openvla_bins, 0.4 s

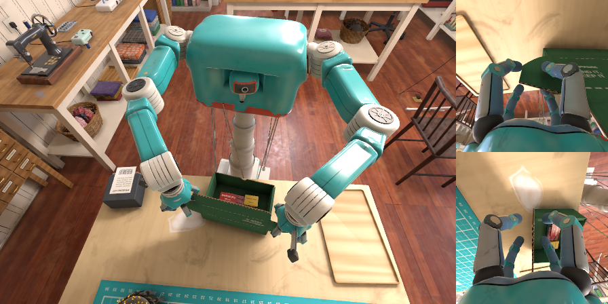R -135 153 633, 4 52 85, 86 -46 24, 46, tips 0 -30 123, 30 0 123, 0 29 123, -30 0 123. L 165 206 585, 5 53 85, -85 46 -24, 46, tips 0 30 123, 30 0 123, 0 -30 123, -30 0 123. Base. Camera 1683, -2 -58 -81

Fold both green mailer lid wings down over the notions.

128 128 128 128 128 128 75 128 132 128 125 128 128 128 126 128 132 128 128 128 128 128 128 128 128 73 128 123 128 124 128 128 128 131 129 131 128 128 128 128 128
